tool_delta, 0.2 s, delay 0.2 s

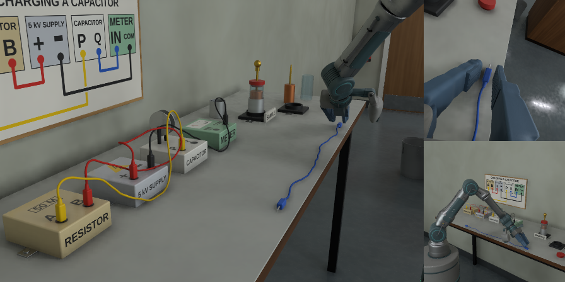R 442 351 1362, 33 64 69, 92 -5 -40, 23. Base. Camera 1237, 0 31 95, 100 -1 0

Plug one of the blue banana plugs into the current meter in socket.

R493499507500500500500 B500500500
